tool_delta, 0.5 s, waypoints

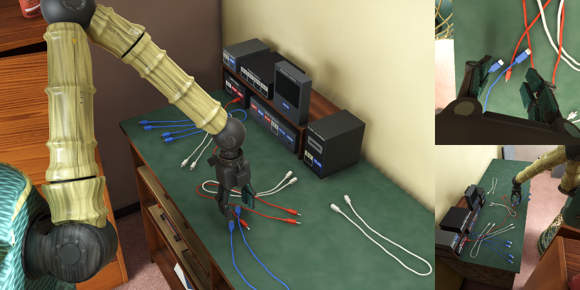R 24 981 964, 7 99 -13, 86 0 52, 63. Base. Camera 1862, -2 62 78, 100 3 0

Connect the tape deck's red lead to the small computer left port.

R465509526500454499457 B500500500
